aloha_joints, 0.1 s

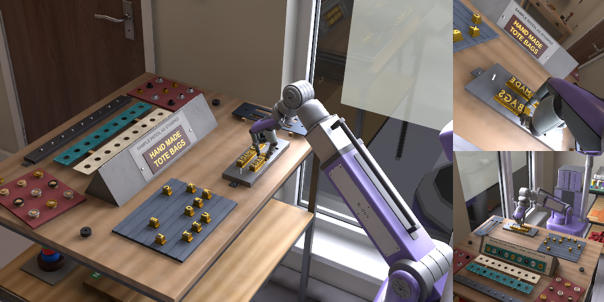R joints 18 125 68 8 -95 -14, 568 -123 37, -12 0 -99, 99 -1 -12, 0, tips 15 36 121, 16 64 122, 7 33 70, -8 29 64, -17 31 56. Torso joints 289. Base. Camera -86 1203 1021, 42 -72 -55, -86 -51 1
[0.306, 2.173, 0.068, 0.141, -1.664, -0.244, 0.00, 0.015, 0.036, 0.121, 0.016, 0.064, 0.122, 0.007, 0.033, 0.070, -0.008, 0.029, 0.064, -0.017, 0.031, 0.056, 0.289, 0.000, 0.000, 0.000]

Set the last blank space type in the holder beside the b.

[0.315, 2.174, 0.052, 0.165, -1.599, -0.248, 0.01, 0.017, 0.048, 0.117, 0.018, 0.052, 0.120, 0.007, 0.033, 0.070, -0.008, 0.028, 0.064, -0.016, 0.031, 0.057, 0.289, 0.000, 0.000, 0.000]
